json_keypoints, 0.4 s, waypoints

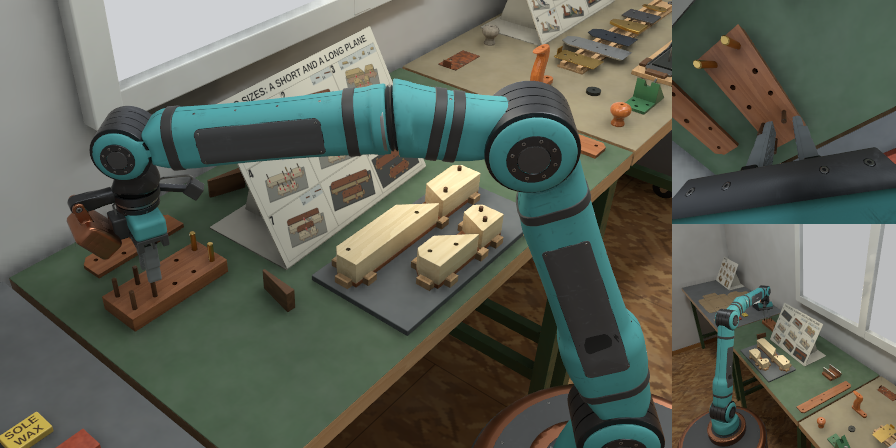R 824 97 936, 0 0 -100, -65 76 0, 26. Base. Camera 340 978 1730, 17 -79 -60, -98 -20 -1
{"arm": {"points": [824.4, 96.2, 1055.7, 838.9, 79.2, 935.6, 809.5, 114.0, 935.7]}, "base": [0.0, 0.0, 0.000]}

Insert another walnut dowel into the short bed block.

{"arm": {"points": [824.3, 96.6, 1038.6, 838.9, 79.7, 918.6, 809.5, 114.5, 918.7]}, "base": [-0.1, 0.0, 0.000]}
